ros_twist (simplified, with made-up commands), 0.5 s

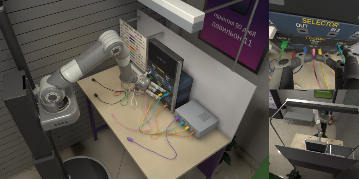R 711 147 160, 73 6 -68, 19 -98 12, 2, tips 0 -15 158, 30 94 177, 0 11 161, -30 94 176. Camera 146 -994 1338, 25 68 -69, 94 -35 0

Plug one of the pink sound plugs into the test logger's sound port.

twist: {linear: {x: 0.012, y: -0.001, z: 0.000}, angular: {x: -0.05, y: 0.08, z: -0.05}}
gripper: {position: 0.000}
thumb: {thumb_x: 0.000, thumb_y: -0.004, thumb_z: 0.002}
index: {index_x: 0.000, index_y: 0.000, index_z: 0.000}
middle: {middle_x: 0.000, middle_y: 0.006, middle_z: 0.004}
ring: {ring_x: 0.000, ring_y: 0.000, ring_z: 0.001}
